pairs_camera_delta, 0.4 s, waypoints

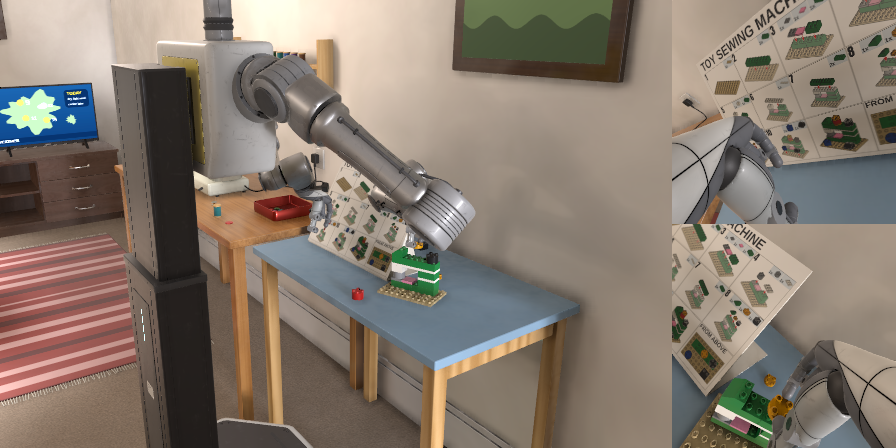R 213 53 1601, -7 93 36, 62 -25 75, 13, tips 16 30 122, 18 70 124, 7 48 71, -11 45 63. L -44 15 1818, 1 95 31, -44 28 -85, 29, tips 15 -19 122, 17 -81 123, 7 -47 80, -11 -44 71. Base. Camera 687, -1 -95 -31

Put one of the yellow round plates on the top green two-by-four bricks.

R: position x=-6 y=+20 z=+20 rotation rx=+0.1 ry=-3.4 rz=-0.8 grip=-13 thumb thumb_x=+0 thumb_y=+4 thumb_z=-1 index index_x=+0 index_y=-4 index_z=-2 middle middle_x=+0 middle_y=+0 middle_z=+0 ring ring_x=+0 ring_y=+0 ring_z=+1 | L: position x=+0 y=+0 z=+0 grip=-1 thumb thumb_x=+0 thumb_y=+0 thumb_z=+0 index index_x=+0 index_y=-1 index_z=+0 middle middle_x=+0 middle_y=+0 middle_z=+0 ring ring_x=+0 ring_y=+0 ring_z=+0 | base forward=+0 left=+0 turn_left=+0.0
